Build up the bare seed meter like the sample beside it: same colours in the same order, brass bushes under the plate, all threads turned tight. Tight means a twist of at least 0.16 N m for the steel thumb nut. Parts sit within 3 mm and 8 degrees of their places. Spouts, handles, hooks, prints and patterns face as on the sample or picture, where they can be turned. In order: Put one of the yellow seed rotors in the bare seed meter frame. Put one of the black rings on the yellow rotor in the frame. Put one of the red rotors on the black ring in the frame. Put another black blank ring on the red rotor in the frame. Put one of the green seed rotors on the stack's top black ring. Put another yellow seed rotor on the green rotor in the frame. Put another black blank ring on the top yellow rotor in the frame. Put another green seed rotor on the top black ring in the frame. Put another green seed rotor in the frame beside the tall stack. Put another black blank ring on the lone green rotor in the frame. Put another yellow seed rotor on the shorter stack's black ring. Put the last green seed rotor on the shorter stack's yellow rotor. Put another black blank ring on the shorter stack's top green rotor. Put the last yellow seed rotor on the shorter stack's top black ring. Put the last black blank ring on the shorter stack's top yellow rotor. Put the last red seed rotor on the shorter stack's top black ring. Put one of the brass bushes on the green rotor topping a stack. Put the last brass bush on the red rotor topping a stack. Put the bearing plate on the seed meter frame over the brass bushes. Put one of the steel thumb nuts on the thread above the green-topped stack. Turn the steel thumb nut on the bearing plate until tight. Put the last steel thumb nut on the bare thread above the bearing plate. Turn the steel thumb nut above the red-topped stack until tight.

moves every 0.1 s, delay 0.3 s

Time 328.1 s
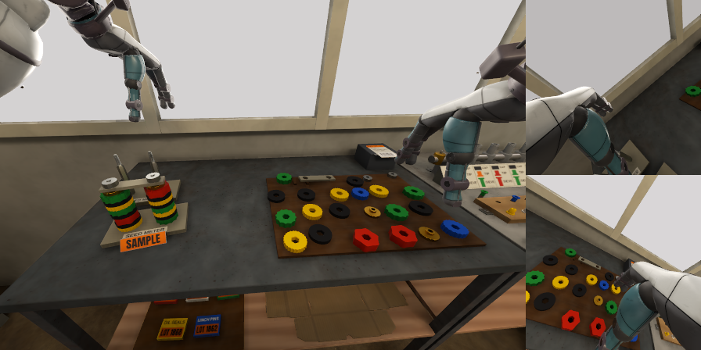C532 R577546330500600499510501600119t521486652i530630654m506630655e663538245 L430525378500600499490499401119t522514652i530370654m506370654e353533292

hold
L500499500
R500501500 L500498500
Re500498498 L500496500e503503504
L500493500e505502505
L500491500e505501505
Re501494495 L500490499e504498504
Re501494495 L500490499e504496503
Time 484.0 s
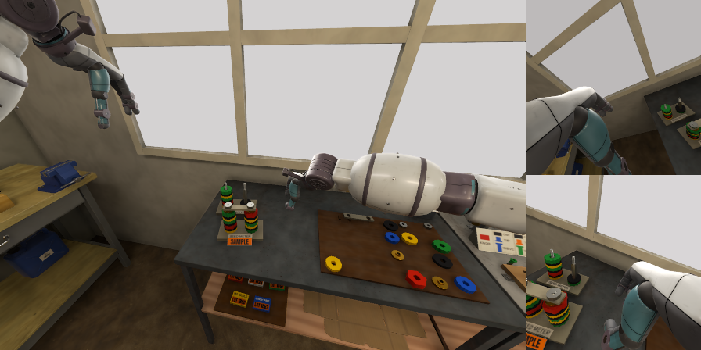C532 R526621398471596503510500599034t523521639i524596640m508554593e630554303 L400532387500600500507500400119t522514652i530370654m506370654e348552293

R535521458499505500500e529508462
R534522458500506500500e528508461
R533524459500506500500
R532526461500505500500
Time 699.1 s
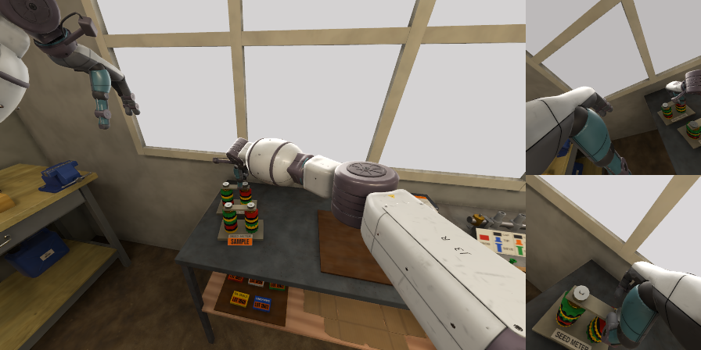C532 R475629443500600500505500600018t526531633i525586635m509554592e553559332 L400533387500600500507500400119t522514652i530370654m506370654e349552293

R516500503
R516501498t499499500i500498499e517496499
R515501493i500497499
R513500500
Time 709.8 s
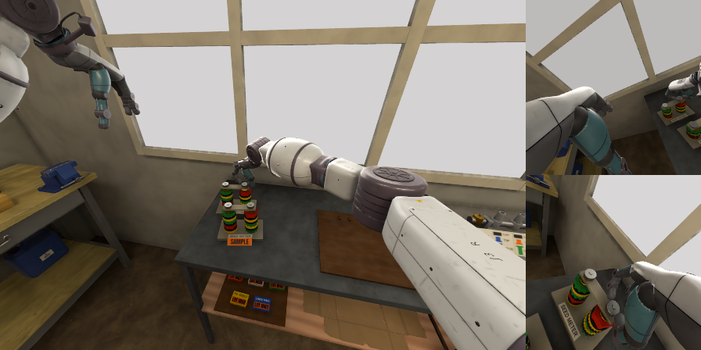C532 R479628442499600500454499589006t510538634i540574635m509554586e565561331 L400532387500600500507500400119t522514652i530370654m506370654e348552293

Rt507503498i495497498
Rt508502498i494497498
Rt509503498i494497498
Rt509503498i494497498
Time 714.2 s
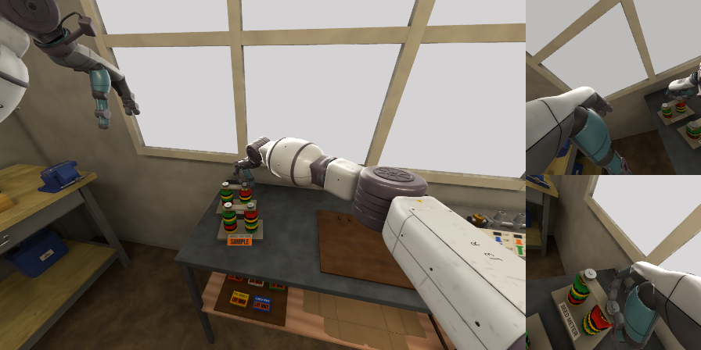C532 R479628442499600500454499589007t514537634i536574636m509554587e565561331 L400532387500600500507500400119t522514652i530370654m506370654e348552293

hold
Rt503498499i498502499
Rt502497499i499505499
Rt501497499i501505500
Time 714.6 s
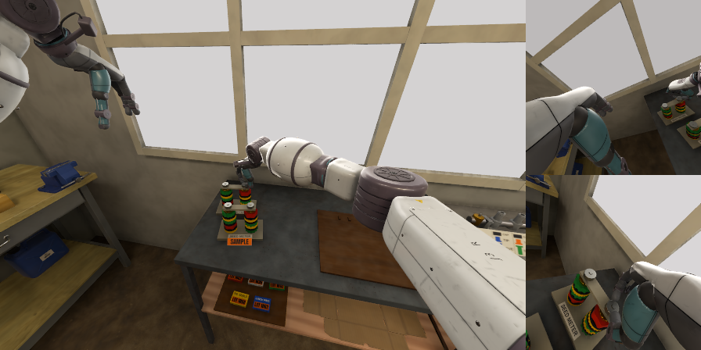C532 R479628442499600500454499589010t521535634i529577636m509554587e565561331 L400532387500600500507500400119t522514652i530370654m506370654e348552294

Rt496498500i505503500
Rt490500500i510499500
Rt486502500i512496500
Rt489504500i510494500
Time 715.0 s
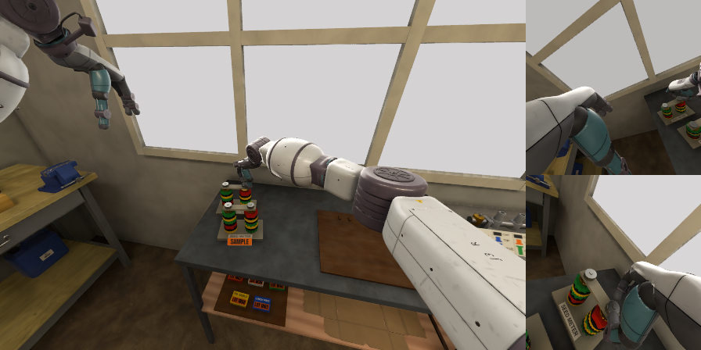C532 R479628441499600500454499589015t524532633i527581635m509554587e565561331 L400532387500600500507500400119t522514652i530370654m506370654e348552293

Rt495505500i504494500
Rt501507500i498493499
Rt504508499i495492498
Rt505506499
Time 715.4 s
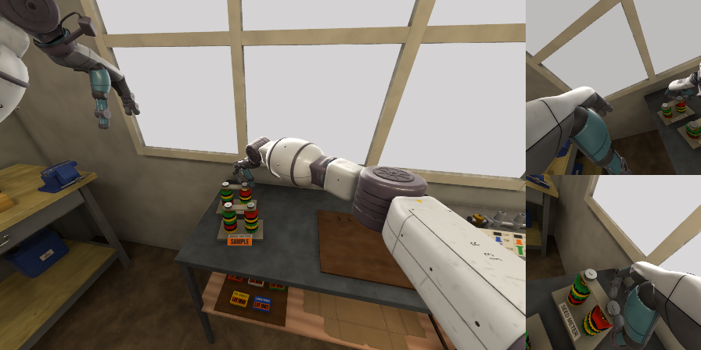C532 R479628442500600500454499589012t511533634i540578636m509554587e565561331 L400532387500600500507500400119t522514652i530370654m506370654e348552293

Rt505504499i497496499
Rt506503499i496497498
R500501500t507503498i495497498
Rt508503498i495497498
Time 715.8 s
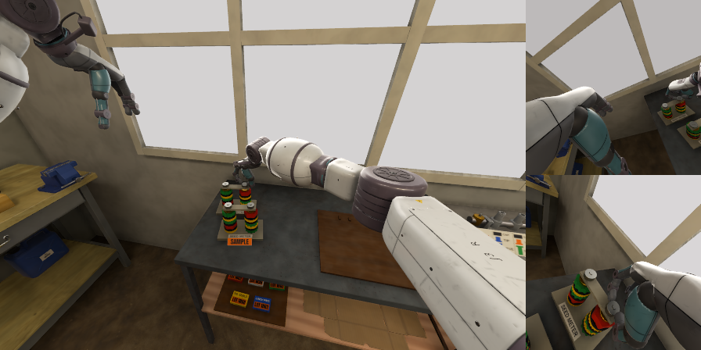C532 R479628442500600500454499589004t511539634i538573636m509554587e565561331 L400532387500600500507500400119t522514652i530370654m506370654e348552293

Rt509503498i495497498
Rt509504498i494497498
Rt508504498i494496498
Rt507504498
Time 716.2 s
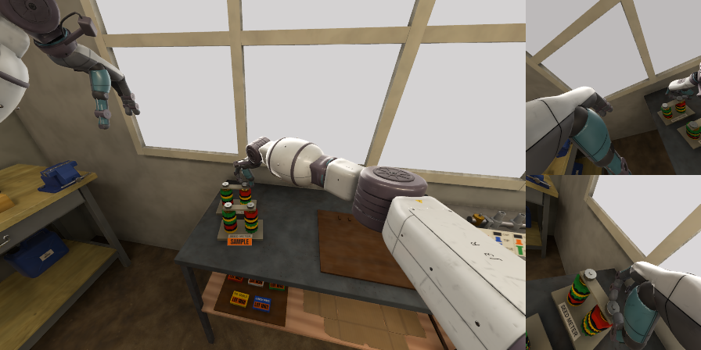C532 R479628442499600500454499589008t515536634i535575636m509554587e565561331 L400532387500600500507500400119t522514652i530370654m506370654e348552293

Rt504499499i498500499
Rt502498499i499504499
Rt501497499i500505499
Rt498497500i503504500
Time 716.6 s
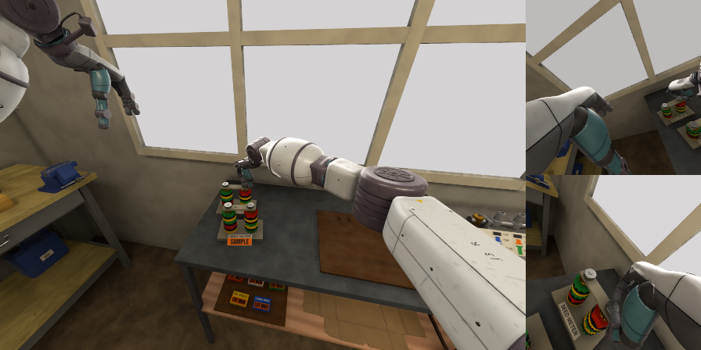C532 R479628442499600500454499589010t522535635i527577636m509554587e565561331 L400532387500600500507500400119t522514652i530370654m506370654e348552294

Rt493499500i508501500
Rt488502500i512497500
Rt487504500i512495500
Rt492505500i507494500
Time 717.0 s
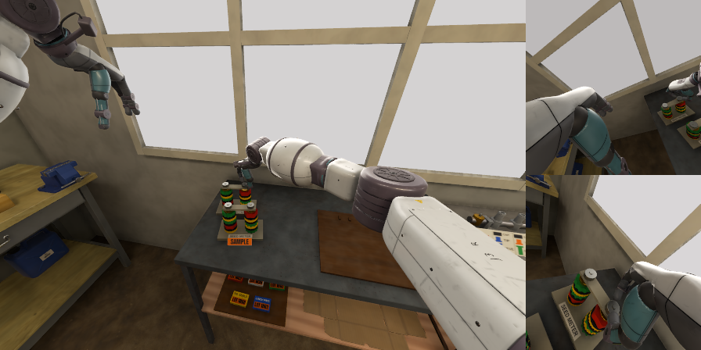C532 R479628441499600500454499589015t524532633i527581635m509554587e565561331 L400532387500600500507500400119t522514652i530370654m506370654e348552293

Rt499506500i501493499
Rt504508499i496492498
Rt505507499i495493498
Rt505504499
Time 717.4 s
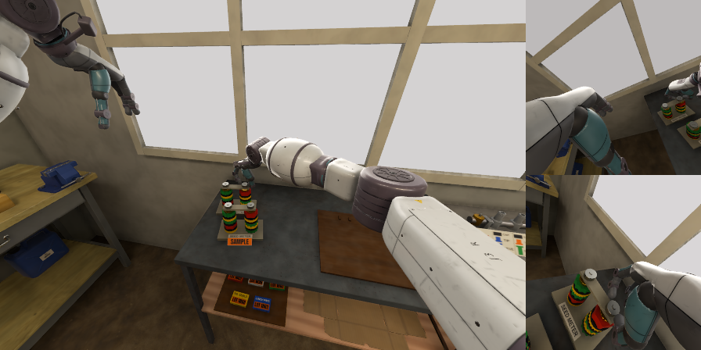C532 R479628442500600500454499589010t510535634i541577636m509554587e565561331 L400532387500600500507500400119t522514652i530370654m506370654e348552293

Ri496497499
Rt507503498i496497498
Rt508503498i495497498
Rt508503498i494497498
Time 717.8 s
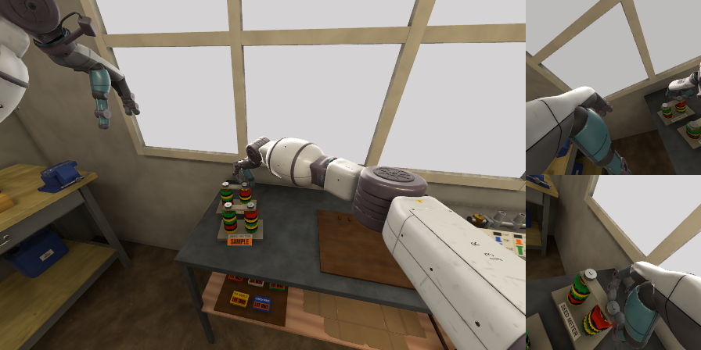C532 R479628442499600501454499589004t511539634i538573636m509554587e565561331 L400532387500600500507500400119t522514652i530370654m506370654e348552293

Rt509503498i494497498
Rt508504498i494496498
Rt508504498i496496498
Ri497495497
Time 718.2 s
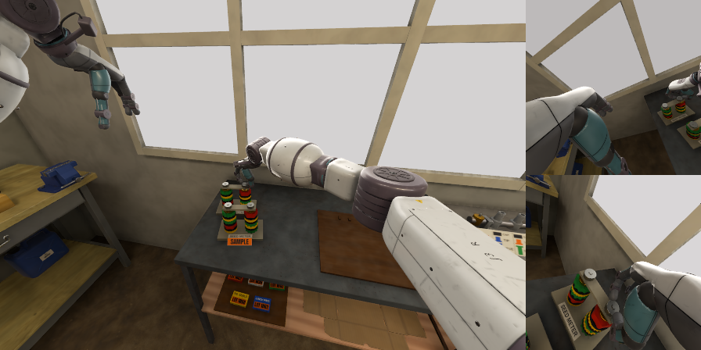C532 R479628442499600500454499589008t516536634i534575636m509554587e565561331 L400532387500600500507500400119t522514652i530370654m506370654e348552293

Rt503498499i498502499
Rt502497499i500505499
Rt500497499i502505500
Rt495498500i506503500
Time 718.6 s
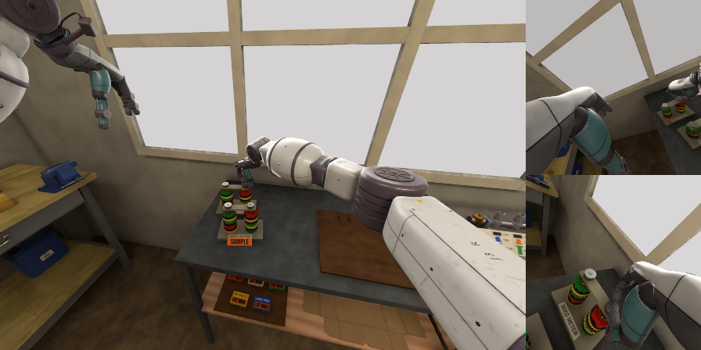C532 R479628442499600500454499589010t523535635i527577636m509554587e565561331 L400532387500600500507500400119t522514652i530370654m506370654e348552294

Rt489501500i510498500
Rt486503500i512495500
Rt489504500i509495500
Rt496505500i503494500
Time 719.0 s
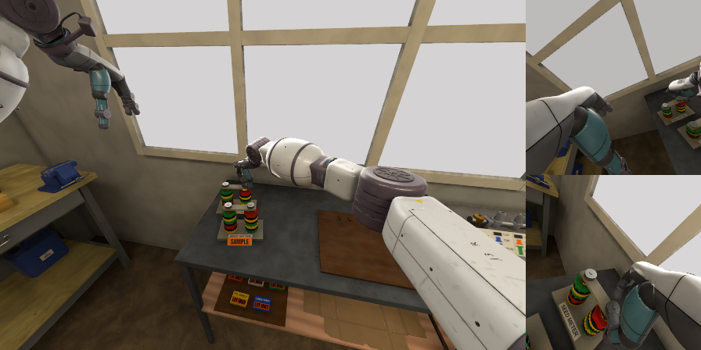C532 R479628441499600500454499589016t523532633i529581636m509554587e565561331 L400532387500600500507500400119t522514652i530370654m506370654e348552293

Rt502507500i498493499
Rt505508499i495492498
Rt505505499
Rt506504499i497497498
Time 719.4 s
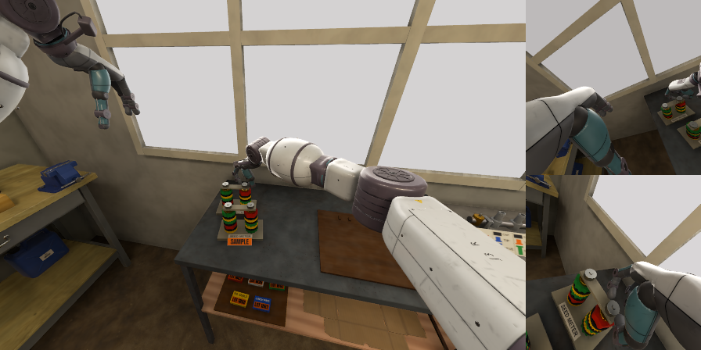C532 R479628442499600500454499589009t509535634i541576636m509554587e565561331 L400532387500600500507500400119t522514652i530370654m506370654e348552293

R500501500t506503499i496497498
Rt507503498i495497498
Rt509502498i494497498
Rt511502498i494497497
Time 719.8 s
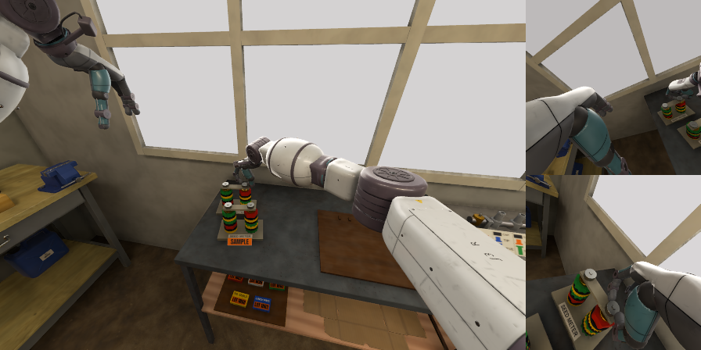C532 R479628442500600501454499589005t512538634i538573636m509554587e565561331 L400532387500600500507500400119t522514652i530370654m506370654e348552293

Rt512503498i494496497
Rt511503498i495496497
Rt510504498
Rt507502498
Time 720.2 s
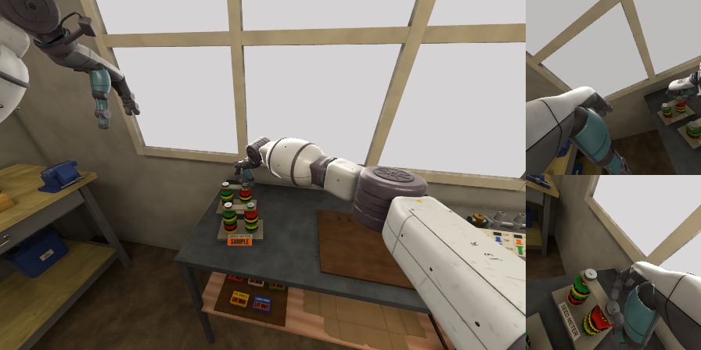C532 R479628442500600501454499589008t514537634i533576636m509554587e565561331 L400532387500600500507500400119t522514652i530370654m506370654e348552293

Rt505499499i499501500
Rt505496500i499505501
Rt505496500i500506501
hold
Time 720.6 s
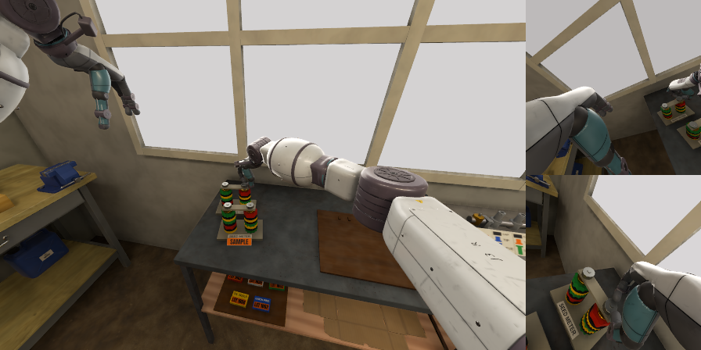C532 R479628442499600500454499589009t520536634i527576635m509554587e565561331 L400532387500600500507500400119t522514652i530370654m506370654e348552293

hold
hold
hold
Rm500500501
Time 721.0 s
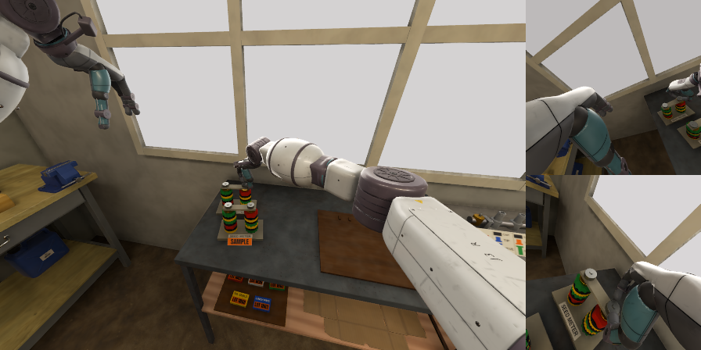C532 R479628441499600500454499589016t524532634i527582636m509554587e565561331 L400532387500600500507500400119t522514652i530370654m506370654e348552293

Ri498502499m500500505
Rt499500499i498503499m500500506
R500501500
R501503500499504499500t499498500i499503500
